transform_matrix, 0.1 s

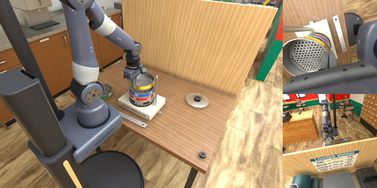R 319 -50 197, -1 0 -100, -100 -4 1, 3. Base. Camera -257 -542 758, 61 47 -63, 60 -80 -1
matrix: 0.036 -0.999 -0.007 0.319 -0.999 -0.036 0.002 -0.050 -0.002 0.007 -1.000 0.197; gripper: 0.003
base: 0.000 0.000 0.000

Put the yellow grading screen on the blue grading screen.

matrix: 0.036 -0.999 -0.002 0.319 -0.999 -0.036 0.002 -0.050 -0.002 0.002 -1.000 0.194; gripper: 0.000
